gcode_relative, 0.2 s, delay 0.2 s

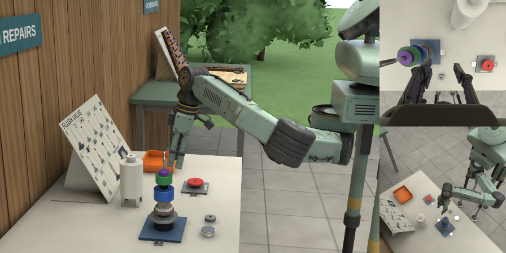R 679 63 194, 19 -1 -98, 0 -100 1, 50. Base. Camera 496 1372 691, 11 -95 -29, -99 -12 2

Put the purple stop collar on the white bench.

G91 G1 X5.4 Y28.4 Z5.4 A-0.3 B2.8 C0.0 S50.3
